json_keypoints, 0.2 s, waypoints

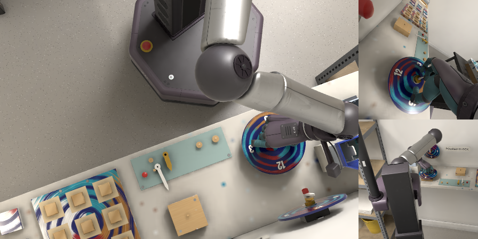R 477 -163 51, 0 -1 -100, -53 -85 1, 29, tips 16 17 107, 16 77 108, 7 43 74, -10 41 66, -21 40 59. Base. Camera 411 -420 1320, -10 8 -99, 61 79 1
{"arm": {"points": [477.7, -162.2, 170.9, 490.5, -142.1, 50.8, 464.5, -183.6, 51.1], "thumb": [16.0, 16.6, 106.7], "index": [16.0, 77.5, 107.7], "middle": [6.6, 43.5, 74.1], "ring": [-10.2, 40.6, 65.6], "little": [-21.3, 39.7, 58.6]}, "base": [0.0, 0.0, 0.000]}

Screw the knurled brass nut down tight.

{"arm": {"points": [477.3, -162.0, 166.7, 487.5, -140.7, 46.6, 466.4, -184.6, 46.8], "thumb": [15.9, 16.3, 106.5], "index": [15.9, 77.7, 107.8], "middle": [6.6, 43.5, 74.2], "ring": [-10.3, 40.1, 65.7], "little": [-21.4, 38.8, 59.3]}}
